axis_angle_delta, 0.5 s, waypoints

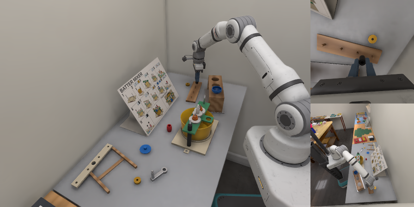R 311 -638 76, 0 0 -100, 5 -100 0, 18. Base. Camera 469 514 741, 9 -80 -60, -100 -7 -7

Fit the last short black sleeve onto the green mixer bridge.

position: 0.0 15.0 11.2; rotation: 0.19 -0.02 0.98 1.7; gripper: 0.0
